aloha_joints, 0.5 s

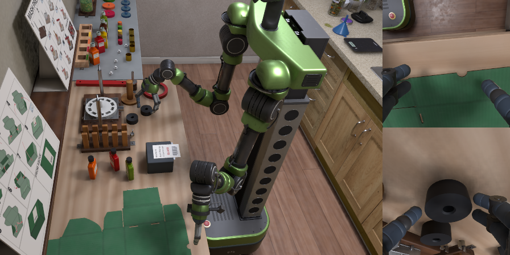R joints 4 -4 136 -3 -88 -143, 479 -204 30, 21 34 -92, -84 54 1, 64, tips 0 -40 145, 12 42 146, -12 41 147. L joints 41 10 135 -25 -110 -158, 342 509 82, 0 0 -100, 17 98 0, 90, tips 0 54 145, 12 -53 147, -12 -53 147. Torso joints 507. Base. Camera 550 1103 1170, -17 -70 -69, -98 15 9
[0.723, 0.178, 2.356, -0.439, -1.920, -2.751, 0.72, 0.000, 0.054, 0.145, 0.012, -0.053, 0.147, -0.012, -0.053, 0.147, 0.068, -0.062, 2.375, -0.044, -1.532, -2.502, 0.51, 0.000, -0.040, 0.145, 0.012, 0.042, 0.146, -0.012, 0.041, 0.147, 0.507, 0.000, 0.000, 0.000]

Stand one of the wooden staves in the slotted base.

[0.723, 0.179, 2.357, -0.439, -1.921, -2.751, 0.71, 0.000, 0.055, 0.145, 0.012, -0.053, 0.146, -0.012, -0.053, 0.146, 0.070, 0.050, 2.446, -0.043, -1.716, -2.511, 0.32, 0.000, -0.028, 0.145, 0.012, 0.028, 0.147, -0.012, 0.027, 0.147, 0.507, 0.000, 0.000, 0.000]
